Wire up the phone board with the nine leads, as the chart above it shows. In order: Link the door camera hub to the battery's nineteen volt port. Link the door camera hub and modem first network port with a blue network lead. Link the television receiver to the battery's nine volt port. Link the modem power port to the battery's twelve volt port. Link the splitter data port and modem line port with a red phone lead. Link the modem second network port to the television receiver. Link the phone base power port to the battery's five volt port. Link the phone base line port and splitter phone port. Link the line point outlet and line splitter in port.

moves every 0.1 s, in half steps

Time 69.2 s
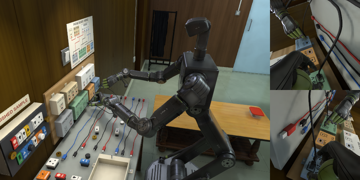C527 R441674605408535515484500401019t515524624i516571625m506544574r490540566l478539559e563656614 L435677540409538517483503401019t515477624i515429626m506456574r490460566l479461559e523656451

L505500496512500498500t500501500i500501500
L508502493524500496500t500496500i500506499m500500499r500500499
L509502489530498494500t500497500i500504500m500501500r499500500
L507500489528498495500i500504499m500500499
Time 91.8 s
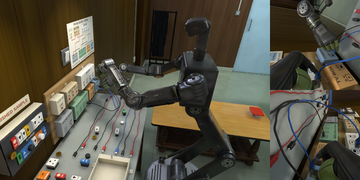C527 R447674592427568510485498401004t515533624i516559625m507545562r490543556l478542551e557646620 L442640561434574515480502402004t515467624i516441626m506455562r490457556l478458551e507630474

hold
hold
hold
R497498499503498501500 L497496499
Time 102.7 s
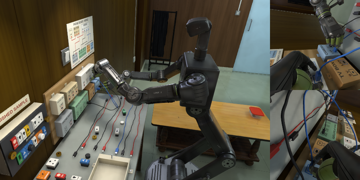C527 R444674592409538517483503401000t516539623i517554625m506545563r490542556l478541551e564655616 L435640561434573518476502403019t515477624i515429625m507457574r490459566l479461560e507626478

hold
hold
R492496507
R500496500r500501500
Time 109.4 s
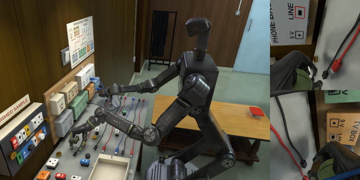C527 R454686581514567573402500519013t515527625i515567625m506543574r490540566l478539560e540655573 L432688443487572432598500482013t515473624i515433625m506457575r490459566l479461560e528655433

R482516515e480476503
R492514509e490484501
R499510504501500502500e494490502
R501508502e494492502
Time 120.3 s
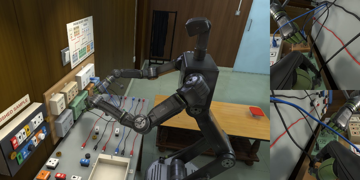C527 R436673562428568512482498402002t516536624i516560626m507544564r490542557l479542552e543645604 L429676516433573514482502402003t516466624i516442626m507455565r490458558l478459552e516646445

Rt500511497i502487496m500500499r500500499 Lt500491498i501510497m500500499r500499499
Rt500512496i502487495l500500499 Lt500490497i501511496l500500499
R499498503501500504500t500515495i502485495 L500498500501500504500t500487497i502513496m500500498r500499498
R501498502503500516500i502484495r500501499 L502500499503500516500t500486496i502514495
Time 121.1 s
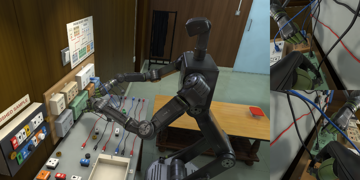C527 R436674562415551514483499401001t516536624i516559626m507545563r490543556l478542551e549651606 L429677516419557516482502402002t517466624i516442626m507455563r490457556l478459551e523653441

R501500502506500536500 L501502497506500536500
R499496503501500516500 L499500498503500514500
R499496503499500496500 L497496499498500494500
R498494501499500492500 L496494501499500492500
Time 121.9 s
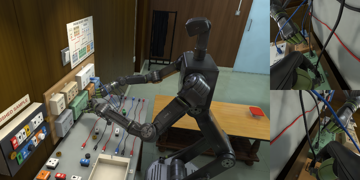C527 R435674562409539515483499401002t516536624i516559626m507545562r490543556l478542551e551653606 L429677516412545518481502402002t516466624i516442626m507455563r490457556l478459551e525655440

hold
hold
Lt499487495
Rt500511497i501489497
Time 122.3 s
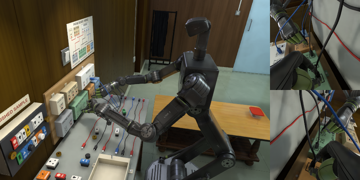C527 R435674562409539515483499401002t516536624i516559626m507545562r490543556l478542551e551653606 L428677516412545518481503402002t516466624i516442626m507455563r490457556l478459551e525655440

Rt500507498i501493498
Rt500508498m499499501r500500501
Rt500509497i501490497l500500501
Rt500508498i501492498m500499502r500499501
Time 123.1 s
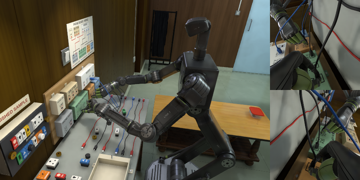C527 R435674562409539515483499401002t515535625i516559626m507544564r490542557l478541552e551653606 L429677516412545518481502402002t514466623i516442626m507455563r490457556l478459551e526655440

Rt501515495i502485495r500501499 L512498498t501490497i502511496
L512498498t501494499i501507498
L513498500i501506498m500500501
Ri503484494 L511498501r500501501l501500501
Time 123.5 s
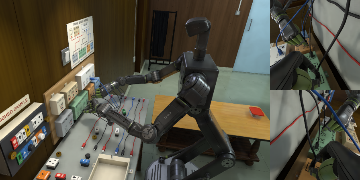C527 R435674562409539515483499401002t516536624i516559626m507545563r490543556l479541551e551653606 L431677515412545518481503402003t514467624i516442626m507455563r490457556l478459551e527656439

Rt501515495r499500499 L506498500m500500502
Rm500500499
Rt501512496i502487496
Rt500508498i501492498
R503498501m500500501r500500501l500500501 L503498501499500498500
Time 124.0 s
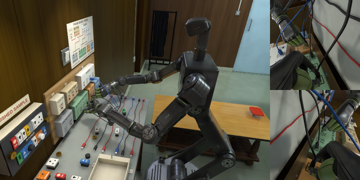C527 R435674562409538515483499401002t516535625i516560626m507545562r489543556l478541551e551653606 L431677515412545518481502402003t514467624i516442626m507455565r490458557l478459552e527656438

Rm500499502 L499496503500498494500
L497496503501496489500
L494496502501496489500
Rr500499501 L494498502500498494500
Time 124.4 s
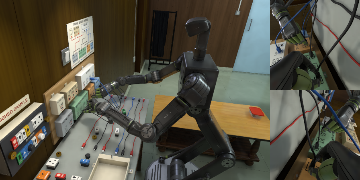C527 R435674562409538515483499401002t516536625i516560626m507544564r490543557l478541552e551653606 L430677516415551516484504401003t514467624i516442626m507455565r490458557l478459552e526655440

Ri501490496 L494498502
Rt500510497i501489496r500500499 L494496502499500498500
Ri501489496m500501499 L494496502
Rt500508498i501492498 L494496502t501493498r500500501
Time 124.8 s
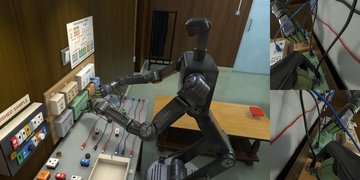C527 R435674562409539515483499401002t515535625i516560626m507545564r490542557l478541552e551653606 L429677516416552516484504401003t515467624i516442626m507455565r490458557l478459552e524654441

Rm499500500r500500501 Lt501491498i501508498
Lt501490497i501509497m500500499r500499499
Rm500499501 Lt501489496i502511496l500500499
Lt501488496i502513496m500500498
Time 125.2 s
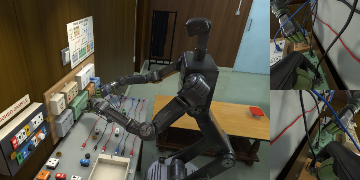C527 R435674562409538515483499401002t515535625i516560626m506544564r490542558l478541552e551653606 L429677516416552516484504401002t515466624i516442625m507455564r490457557l478459552e524654441

L498500501502500506500t501486495i502514495
L500502500504500518500
L499502498505500528500r499500499
L499502498506500530500
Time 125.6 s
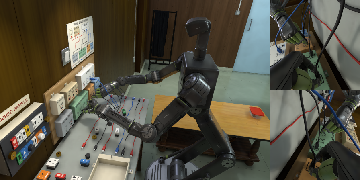C527 R435674562409538515483499401002t515535625i516560626m507544564r490542558l478541552e551653606 L429677516410540518483504402002t516466624i516442626m507455563r490457556l478459551e527657441

L497500499504498524500
L496498499500498506500
L496494499498500494500
hold
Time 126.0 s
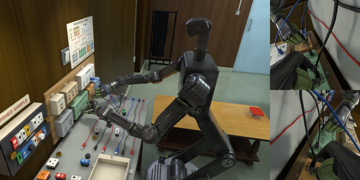C527 R435674562409538515483499401002t515535625i516560626m507544564r490542558l478541552e551653606 L428678516409536517483504402002t516466624i516442626m507455563r489457556l478459551e528658441

hold
hold
R502498499501500504500 L497494497501498497500
R500500500500500506500t501512496i502488496m500500501l501500501 L495494497501498496500t501478492i504522491
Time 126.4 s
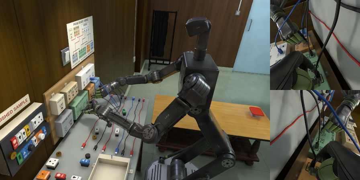C527 R435674562408537515483499401002t515535625i516560626m507544564r490542558l478541552e552653606 L428678516409539517483505402002t516466624i516442626m507455563r489457556l478459551e528657441

R498502501500498506500t502517494i503483494m500501500l501500500 L495494497499500498500t503469486i506531484
R495502504501498504500t502519493i503481493m500501499r500500499 L492496496t503469485
R491502505501498502500t502522491i503478491l500500499 L489498497500502500500t503469485i506532483
R487500506501498502500t502524490i504475489m500500499r500501498 L484498497500502500500
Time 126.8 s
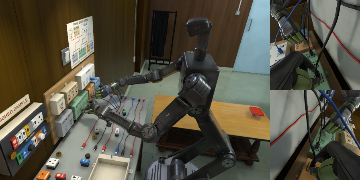C527 R435674562407535514485499401000t516537624i515559626m507545564r490542557l478541552e551652607 L428677516410540519482504402000t516464623i516442626m507455563r489457556l478459551e527657441

R484500509501498502500t503527488i506472487m500500499 L482498497500502500500
R482502510500496500500t503530486i506469485 L478498497
R480502511t503532484i507466483 L475498496501500502500
R478502511500498500500i507466482e486490496 L476500497501502502500
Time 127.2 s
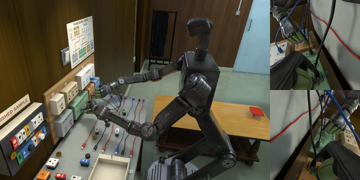C527 R433674563407534511488498401000t516538624i516560626m507545563r490543556l478541551e549650607 L427677516410540520480505402000t516464623i516442626m507455563r489457556l478459551e525656442

L480500496
R480502511
hold
hold
R484502509t502526488i505470486 L484500497t501475490i505528487
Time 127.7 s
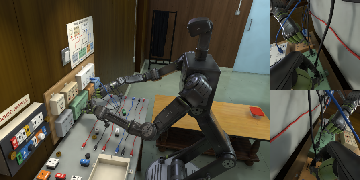C527 R433674563407535510489498401000t516538624i516560626m507545563r490543556l478541551e548649608 L426677516411540521479505402000t516464623i516442626m507455563r489457556l478459551e525656443

R487500506t502522491i505474489l500501499 L487500498t501479492i504524490
R491500505t501519492i504477490 L491500499t501482493i504521491
R494500502t500517494i503479492 L494500500498498501500t500484494i502519492
R496498501t501516494i504480493 L496500499t500485495i502518493
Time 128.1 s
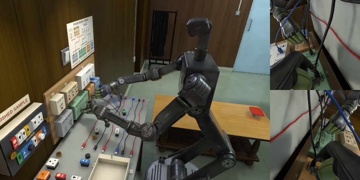C527 R434674562407534511488498401000t516537624i516560626m507545563r490543556l478542550e549649609 L427677516411540521479504402001t515465623i516442626m507455563r489457556l478459551e525656442

R498498501t500512496i502486495 L498498501t500489497i502513496
Rt500504499i500495499 Lt500496499i501504499
Rt500499500i499501500 L497498499t501500500i500498500
Rt500497500i500503500 Lt500502500i500496500
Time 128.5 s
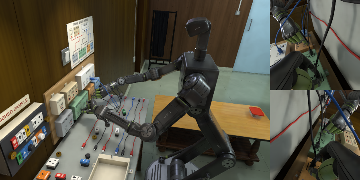C527 R433674563407534511488499401003t516535624i515562626m507545563r490543556l478542550e549649609 L427677516410540520480504402004t516467624i516440626m507455563r489457556l478459551e525656441

Rt500496500i499505500 Lt500504500i500495500
Rt499487500i499511499m500498503r500498503l500500503 Lt500512500i500488499m500501505r500502503l500501502
Rt499487500i499509499m500499507r500499503l500499504 Lt499509500i499490499m500501504r500502506l501502505
Rt498487500i500505499m500499505r500498507l501497506 Li499494499m499501508r500500505l500501504
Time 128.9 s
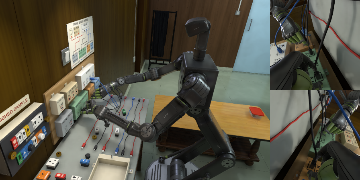C527 R433674563407534511488499401018t516525624i514571625m507543568r490542559l478542554e549649609 L426677516410540520480504402018t515476624i515429625m507456567r490459560l478460554e525656441

Rt498491500i501500500m500500506r500499504l501498503 Lt500501500m499500506r500500503
Rm499500505l501498504 Li500501500m500500506r500500502l500500502
Ri500499500r500500502 Li500501501m500500502r500500502
Rt500499500 Lm500500502r500500502
Rm500500501r500500502l500500502 Lr500500502l501500502
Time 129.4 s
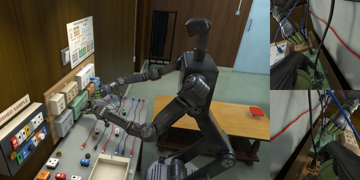C527 R433674563407534511488498401023t515519624i515571625m506543573r490541564l478539559e549649609 L426677516410540520480504402018t515477624i515429626m506457574r490459564l478461558e525656441

Rt500501501r500500502
Lr500500502
R504496499t500502501 Lr500501501l501500501
R506494498t500502500 L504496501
R508492499t500502500 L508492499r500501501
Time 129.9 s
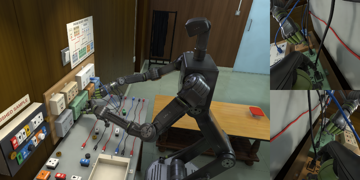C527 R433674563407534511488498401021t515521625i515571625m506543573r490541565l478539560e549649609 L426677516410540520480504402018t515477624i515430626m506457574r490459565l479461559e525656441

R515484501t500502500 L516486497
R524474503 L526480496
R534468514500502500500 L535476491500496500500
R540470531500504500500 L544472485501494497500
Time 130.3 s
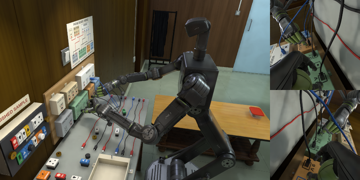C527 R438670564407534512487499401019t515523625i515571625m506543573r490541565l478539560e553649613 L431674515410540519481504402018t515477624i515430626m506457574r490460566l479461559e528656437

R545478548497506499500 L549470475503488497500
R547484560497508499500 L551470468503482497500
R549492560497514497500 L550476460503476495500
R547498552494518496500 L544480454504472492500
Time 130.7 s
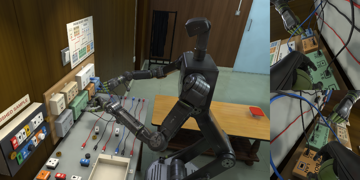C527 R448666576408536517481497402019t515523625i515571625m506543573r490541565l478539560e564650621 L441668508410542509493506400018t515477624i515430626m506457574r490460566l479461559e537662432

R546500535494524494500 L533488453506468492500
R542498524492530494500 L523496456504468492500i500502499
R542500518492536494500 L516502459504468492500i500501500
R541500516492536494500e541566434 L512504460504468492500i500502499
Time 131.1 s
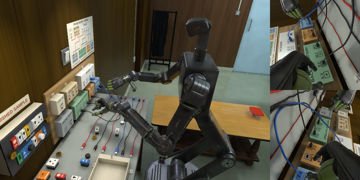C527 R457667583415541533461493408019t515523625i515571625m506543573r490541565l478539560e575661616 L447668498413548490517509402018t515477624i515431625m506457574r490460566l479461559e547670436

R541500516491536492500 L511506463504468492500t500496499i500505499r500500499
R541500516491536492500 L509506463504468492500t500498500i500501500r501500500
R541500516493536492500 L509508463504468492500t500497500i500503500r500500499
R539500515493536492500 L509506463504470492500t500500501i500499501r500500501
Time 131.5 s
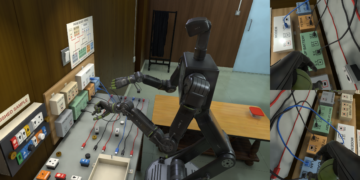C527 R466668587429549551438490422019t515523625i515571625m506543573r490541565l478539560e582672603 L449670489420553471540511409014t515474624i515433625m506457574r490460566l479461559e553675444

R538500513492536494500 L508508461504468492500t500498500i500503500r500500499
R535502511492536494500t500502499 L508506461504468492500t500501500i499500500r500500501
R528504510491534492500t500501500i500499500 L509508463504470492500i500499500e504504518
R523506505491534492500t500501500e491512446 L507506464504470492500t499500500i500499500e496498499
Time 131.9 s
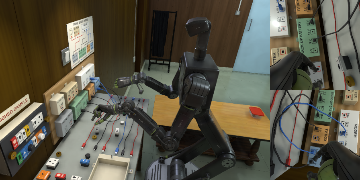C527 R474669591446556563419488442018t515524624i515571625m506543573r490541565l478539560e584677590 L451672480432559456560510421014t515474624i515433625m506457574r490460566l479461559e556677450

R516510503493534492500t500505499i500495499l501500499e485506461 L506506462502468493500e490496495
R511510501493534492500t500501500i500498500l501500500e479500473 L508506461504468492500t500500501i500501500e490496495
R509512501491536492500t500504499i500497499e472498480 L508508461504470492500t500496499i500505499m500500499r500500499e487494494
R509510501491536492500t500499500i500500501e472496484 L506506462504470492500t501500500i500501500m500500501e485494494
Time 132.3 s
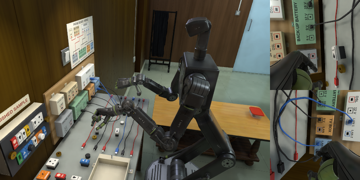C527 R478672592467563571407490466014t515527624i515568625m506543573r490541565l479539560e580678583 L453674471447564444577508437013t515473624i515434625m506457574r490460566l479461559e554676449

R508512499491534492500t500503500i500497500e469494489 L506508462504468492500t500499500m500500501e487496506
R509512501492534494500t500499501i500499501e468492492 L506510462504468492500t500501501e490498514
R509514503491534492500t500504500i500496499e466490494 L507516464504470492500e488496508
R509514503491534492500t500501500i500499500e465488497 L506520466504470492500e485494499
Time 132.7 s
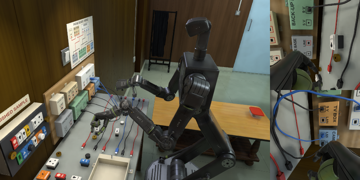C527 R480676592489569572401494491012t515528624i515567625m506543574r490541566l479539560e573676581 L455677463465568435590505457012t515473625i516434625m506457575r490460566l479461559e552675450

R508518504492534494500t500499500e468488500 L504526469504470492500e486494503
R508526504494530494500e473488503 L503532472504472492500e491498509
R506530504494524494500e480490509 L503532478503478495500e492496501
R504530505494518496500e484490516 L503528484501486496500e491494486
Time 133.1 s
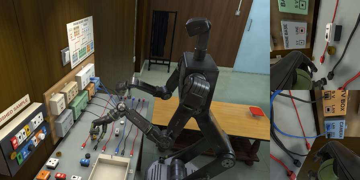C527 R482681593508573568401499514012t515527624i515566625m506543574r490541566l479539560e567673582 L456684456482571432597501476012t515473625i516434625m506457575r490460566l479461559e550674450

R503526503497510499500e490492516 L501520491501492497500e494496487
R503518501500504500500e496496514 L501514497
R503508501500502500500
hold
